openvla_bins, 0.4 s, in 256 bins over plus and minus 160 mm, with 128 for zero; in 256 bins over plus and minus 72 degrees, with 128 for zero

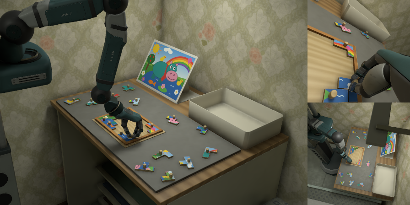R -89 132 1516, 1 87 50, 99 -7 9, 5, tips 15 34 124, 21 54 125, 4 54 125. Camera 850, 2 -89 -45

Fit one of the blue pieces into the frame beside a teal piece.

128 129 129 128 128 128 0 128 128 128 128 128 128 128 128 128
